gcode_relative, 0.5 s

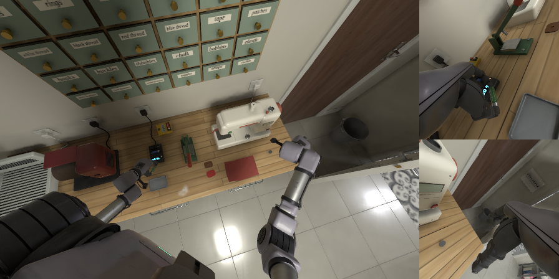R 625 -218 244, 7 -18 -98, 93 -35 13, 96, tips 15 -12 123, 26 105 124, 5 106 125, -16 106 122, -40 102 103. L 190 404 76, 1 -1 -100, -98 -19 -1, 28, tips 15 -17 124, 23 -75 126, 5 -44 63, -12 -42 56, -28 -39 52. Base. Camera 209 27 988, 32 18 -93, 49 -87 0

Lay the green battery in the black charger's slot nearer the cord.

T2 G91 G1 X29.3 Y24.8 Z8.7 A0.1 B0.0 C35.1 S13.2
